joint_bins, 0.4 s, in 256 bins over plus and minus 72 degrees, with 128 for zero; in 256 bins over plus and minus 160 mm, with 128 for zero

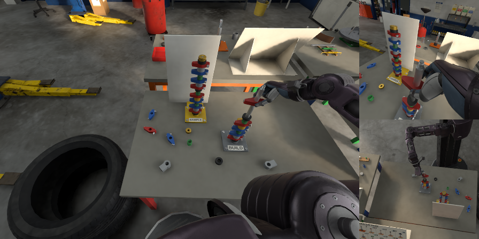R joints 105 120 -105 111 95 -46 25, 331 -469 1011, 24 44 -86, 88 -48 0, 13, tips 14 21 104, 13 56 105, 6 38 53, -9 36 47, -18 35 43. Torso joints 690. Base. Head -28 52. Camera 115 -39 1404, 54 -29 -79, -47 -88 0

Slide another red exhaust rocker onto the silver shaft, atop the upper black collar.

130 126 107 122 127 146 120 0 128 128 128 128 128 128 128 128 128 128 128 128 128 128 128 128 128 128 128 128 128
